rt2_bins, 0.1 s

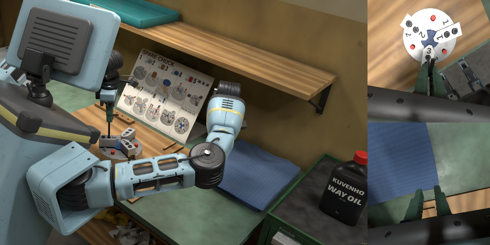R 601 -321 161, 0 -1 -100, -100 -1 0, 22. L 403 19 192, 2 -2 -100, -74 -68 0, 6. Base. Camera -377 -901 893, 69 52 -50, 65 -75 11

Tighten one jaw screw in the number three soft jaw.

0 128 128 128 128 128 128 204 128 128 128 128 128 174 255 128 128 128
